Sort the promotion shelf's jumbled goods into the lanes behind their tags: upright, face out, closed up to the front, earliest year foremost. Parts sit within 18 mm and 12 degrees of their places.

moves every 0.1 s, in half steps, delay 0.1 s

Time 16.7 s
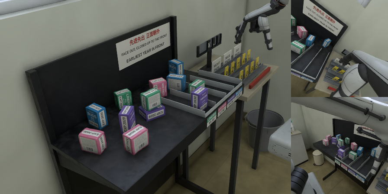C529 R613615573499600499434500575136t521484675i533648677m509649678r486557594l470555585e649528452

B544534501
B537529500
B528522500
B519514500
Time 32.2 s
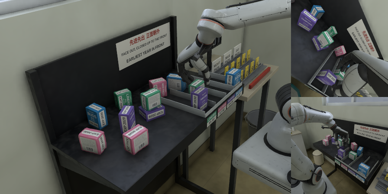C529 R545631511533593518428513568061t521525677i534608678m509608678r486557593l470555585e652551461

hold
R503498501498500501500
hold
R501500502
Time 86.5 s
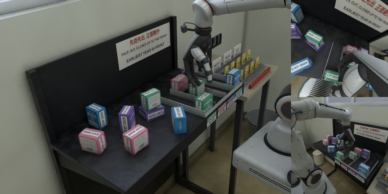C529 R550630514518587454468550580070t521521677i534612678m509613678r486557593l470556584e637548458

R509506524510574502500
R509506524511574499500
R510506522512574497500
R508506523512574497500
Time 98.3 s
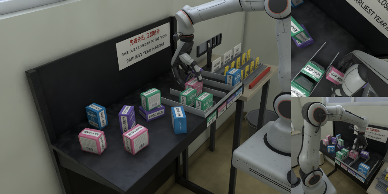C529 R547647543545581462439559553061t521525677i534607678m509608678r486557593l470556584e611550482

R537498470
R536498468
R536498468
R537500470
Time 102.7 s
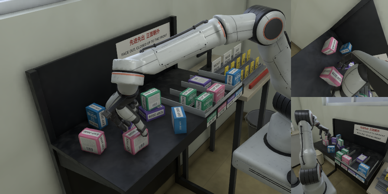C529 R481646452535593514433514572077t521517677i534615678m509616678r486557594l470555585e581560453

R503524501
hold
hold
hold
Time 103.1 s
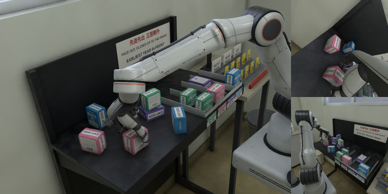C529 R481649452534593514432514572077t521517677i534615678m509616678r486557594l470555585e581560453

Rt500505500i500497500m500497500
Rt500511500i500492500m500491500
Rt500514500i500488500m500488500
Rt500512500i500487500m500487500
Rt500503499i499497499m500498499l501501499
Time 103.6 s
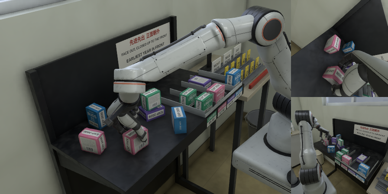C529 R481649452534593514432514572054t521529677i534605679m509605678r486557594l470555585e581560453

Rt500500499i500497500m500498500
Rt500501500i500497500m500498500
Rt501506499i500494499m499495499r500500499l500500499
Rt501509499i499494499m499495499r500500496l500500496
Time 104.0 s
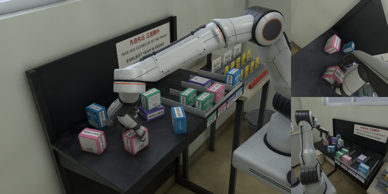C529 R481649452534593514432514572048t521531677i534600678m509601678r486557594l470556584e581560453

Rt501510498i499494499m500495499l501500496
R503492501r500500496l501501496
R503460501r500500496l501501496
R505420502500502500500t500503500i500498500r500500496
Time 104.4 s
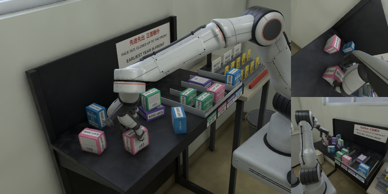C529 R481648453535593514432514572038t522537676i533596678m509597677r486557589l470557579e582560453

R514390511500512500500t500501500m500499500r499501496l500501497
R529388524500526500500i500499500
R550414543500548500500t500501500r499502499l500501500
R571454555499566498500t500501500r500501502l500499502
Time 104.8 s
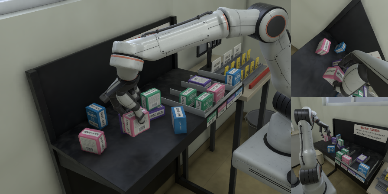C529 R485626456535593509443513581040t522536676i533597678m509598678r486558584l470558576e585557456

R579482563498574496500t500501500r500500503l501499503
R583494566500576496500t500501500r500499504l501499503
R585500567500576496500i500499500r500500503l501499503
R585502567500576496500m500499500r500500503l500499503
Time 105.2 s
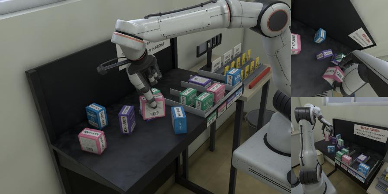C529 R501623468534593488494515599041t522534677i533597678m509598678r486558588l470557579e590555461

R585502565500576496500t500501500
R585502565500574496500r500500502
R584502567502574495500l501500501
R581502571500576496500
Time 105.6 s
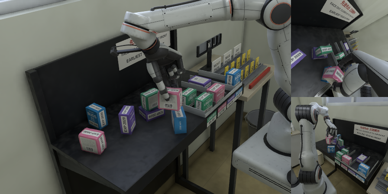C529 R518623480522593471547516587043t521533677i534597678m509598678r486558591l469556582e597552468

R571502578500576496500
R561500586499574494500
R554502594500574496500r500499501
R548504597500574496500l500500501
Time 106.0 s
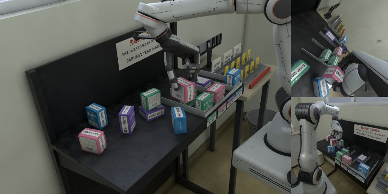C529 R531623497504593463586516548043t521533677i534597678m509598678r486558591l470556583e602551474

R547502597500576496500
R547502597501576497500
R546500596500574500500
R544500592500572500500
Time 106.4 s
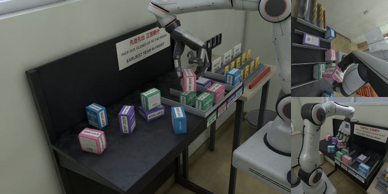C529 R539623518484593466599515493043t521533677i534597678m509598678r486557592l470556583e603551482

R542502593501574497500
R540508587501572497500
R534528575502560499500
R526546552503544501500
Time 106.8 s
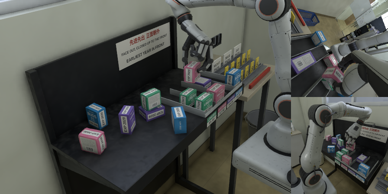C529 R546625538470593478581513443043t521533677i534597678m509597678r486557592l470556583e605553491

R514536526503524501500
hold
hold
hold
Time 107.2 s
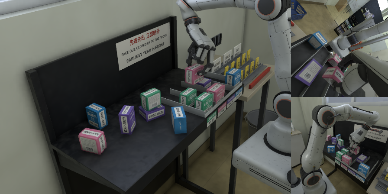C529 R548631544466593484571514431043t521533677i534597678m509597678r486557592l470556583e606553492

hold
hold
R501498497
hold
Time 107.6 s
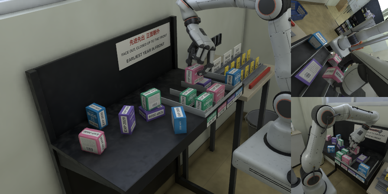C529 R548631544467593484571514431043t521533677i534597678m509597678r486557592l470556583e606553492

hold
hold
hold
hold
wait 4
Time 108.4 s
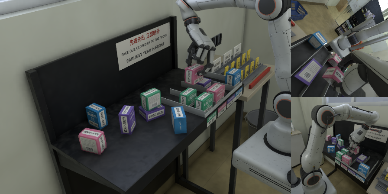C529 R548631543467593484571514431043t521533677i534597678m509597678r486557592l470556583e606553492

hold
hold
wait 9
R492524502501496497500
R483552506503492497500
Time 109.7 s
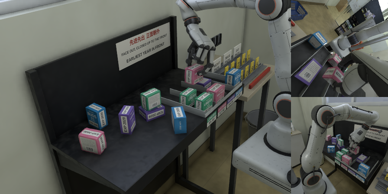C529 R548633544467593484572514432043t521533677i534597678m509597678r486557592l470556583e605553492

R485572507
R497572503502498499500
R502556499
R502536499
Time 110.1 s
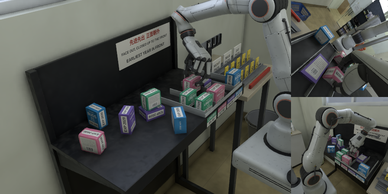C529 R546648544470594484574513435043t521533677i534597678m509597678r486557592l470556583e601556496

R502514499
R504502498
hold
hold
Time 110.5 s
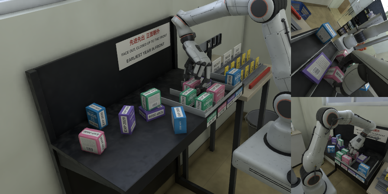C529 R546650544469594484574513434042t521533677i534597678m509597678r486557592l470556583e601556496

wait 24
Rt500501500i500500499m500501500
Rt500497500i500505500m500505500r500500501
Rt500491500i500511500m500511500l500500501
Rt500490500i500512500m500511500r500500501
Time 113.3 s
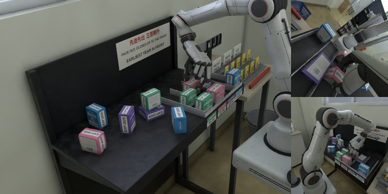C529 R546650544469594484574513434052t521529677i534603678m509603678r486557593l470556584e601556496

hold
hold
hold
hold
R497480499
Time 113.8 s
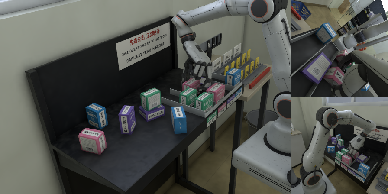C529 R546650544469594484574513434066t521523677i534611678m509610678r486557593l469556584e601556496

R488442497500502500500
R470414483500504500500
R449414460500506500500
R429428440498510501500
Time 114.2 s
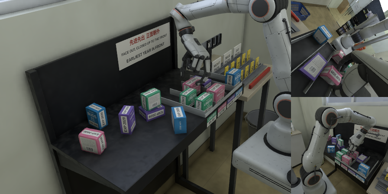C529 R541637542469594485573513433067t521523677i534611678m509610678r486557594l469556584e601555493

R415452429499512503500
R406470424499512503500
R402478420499512503500
R404478419498512505500
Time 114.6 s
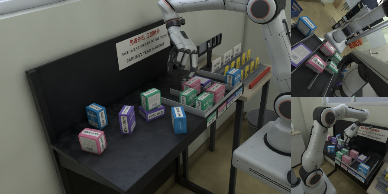C529 R522628527468594488567513427067t521523677i534611678m509610678r486557594l469556584e596556490

R404478419498514505500
R408486423498512505500
R418502432498510505500
R442508450498508505500
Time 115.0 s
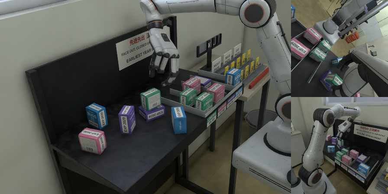C529 R502625511467594490560514422067t521523677i534611678m509610678r486557594l469556584e588558488

R473504475
R496498495498502505500
hold
hold
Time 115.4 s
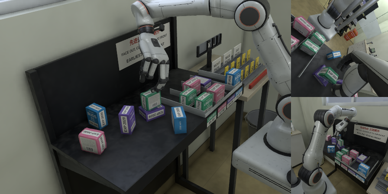C529 R496626506465593491558514419067t521523677i534611678m509610678r486557594l469556584e587559487

hold
hold
R504498500
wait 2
R506532499t500499500m500501500
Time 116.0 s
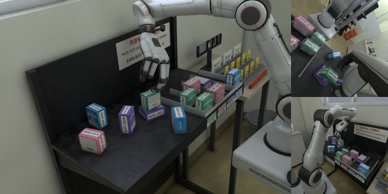C529 R496626506464593491558514419067t521522677i534611678m509610678r486557593l469556584e587559487

R508564498t500497500i500503500m500503500
R506566499
R504544498
R504520498
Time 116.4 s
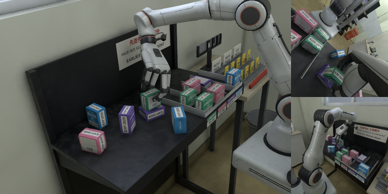C529 R497638506464593491558514419072t521520677i534613678m509613678r486557594l469556584e587559488

hold
R504496500
hold
Rt500504500i500497500m500497500
Rt500510500i500492500m500491500
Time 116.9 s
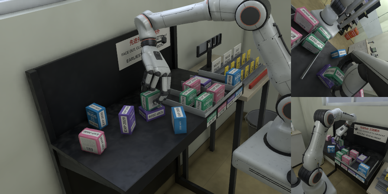C529 R497639506464593491558514419072t521520677i534613678m509613678r486557594l469556584e587559487

Rt500513500i500488500m500488500
Rt500511500i500488500m500488500
Rt500500499i500499500m500499500
Rt500505499i500498500m500498499r500500499l501500499
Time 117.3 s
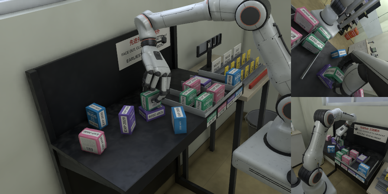C529 R497639506464593491558514419045t521533677i534600678m509599678r486557594l469556584e587559487

Rt500504500i500496500m500496500r500500501l501500500
Rt500503500i500495500r500500501
Ri500499500m499500500
Rt500506499i500497499m499498499r500501498l500500499
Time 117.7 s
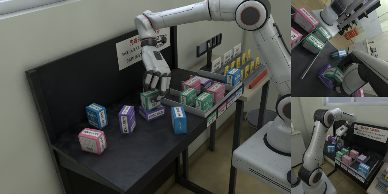C529 R497639506464593491558514419041t521535677i534598678m509597678r486557594l470556584e587559487

Rt501510498i499495499m500496498r500500496l500500496
Rt501510498m500495499r500500496l501500496
R503492501501498502500r500500496l501501496
R504464505506488504500t500506499i500497499m500497499r500500496l501501496
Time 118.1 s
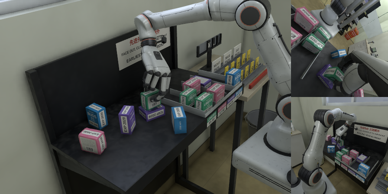C529 R497639506464593491558514420033t522541675i533595678m509595677r486557590l470556581e587559487

R504436509511476506500m500497499r500500496
R505444515519458513500t500504500i500497500r499501496l500501497
R506472523524442520500t500502500i500498500m500498500r499501496l500501497
R507490525524434524500t500501500i500499500l500501497
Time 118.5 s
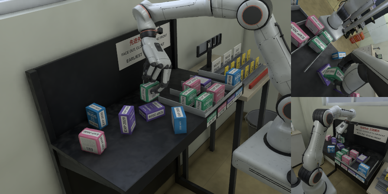C529 R497629509459591491573527437032t522541676i533595678m509595677r486557585l470558576e589557485

R508496527522430525500t500501500r500502499l500500499
R510500526519430522500t500501500r500502501l500499502
R511500524519430518500t500501500i500499500m500499500r500501503l501499503
R512498521519430513500t500501500r500499504l501499504
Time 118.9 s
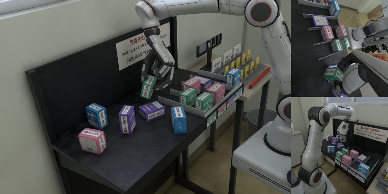C529 R497629514450584479586548486034t521539676i533595678m509595678r486559584l469557576e594554482

R514496520520428511500r500499504l501499504
R515498518521428508500t500501500r500499504
R516496517521428508500l500500502
R518496516520428504500r500500502l500500502
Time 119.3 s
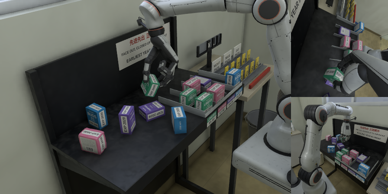C529 R500629517458584465575554538036t521538677i534595678m509595678r486558589l470556580e600552479

R519496518518428501500r500500502
R518498516519430498500t500501500
R520496515520428495500l501500501
R523494516521428493500
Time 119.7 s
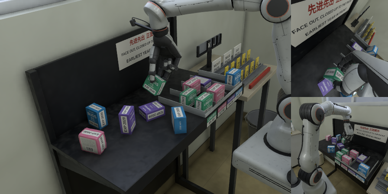C529 R505629521479589459542547578036t521538677i534595678m509595678r486558591l470556582e604550476

R523494516521430493500
R525496515521430493500r500500501
R524496518522428490500
R523498520522430486500l500500501
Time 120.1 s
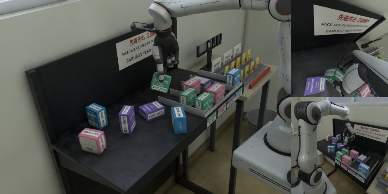C529 R511629525505595468496532595036t521537677i534595678m509595678r486558592l470556583e609549473

R521498521522432481500
R523498520524434480500
R523498520527434483500
R524498518525440488500
